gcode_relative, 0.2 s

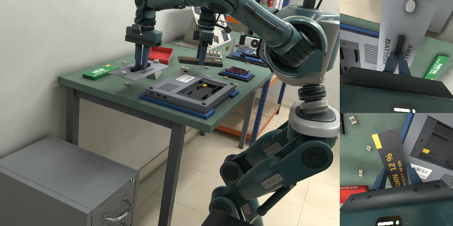R 370 0 95, 1 1 -100, -37 93 1, 52. L 517 262 107, 0 0 -100, 98 -18 0, 13. Base. Camera 110 1409 461, 22 -89 -39, -95 -29 12

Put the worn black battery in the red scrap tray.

T1 G91 G1 X34.7 Y-30.5 Z-0.5 A0.1 B0.1 C-14.3 S41.9
T2 G91 G1 X0.0 Y0.0 Z0.0 A0.0 B0.0 C0.0 S0.1
